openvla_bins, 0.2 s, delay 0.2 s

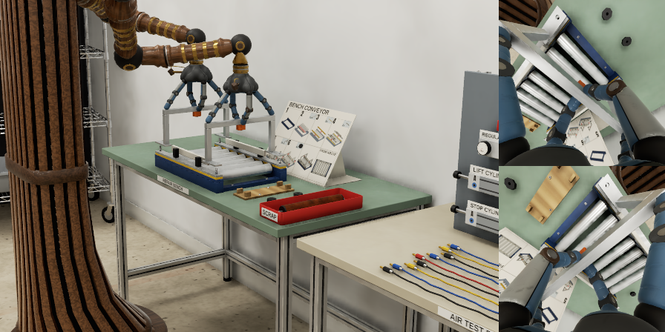R -32 -175 2839, 0 97 24, -56 -20 81, 13, tips 0 -16 178, 142 0 161, 0 17 179, -142 0 160. L -218 -246 3112, 0 97 24, -56 -20 80, 13, tips 0 18 178, 141 0 162, 0 -15 178, -141 0 162. Base. Camera 1568, 0 -97 -24

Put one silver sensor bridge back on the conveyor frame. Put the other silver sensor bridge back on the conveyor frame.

128 132 129 128 128 128 0 128 128 128 128 128 128 128 128 128 128 128 128 129 132 127 128 128 128 0 128 128 128 128 128 128 128 128 128 128 128 128 128 128 128
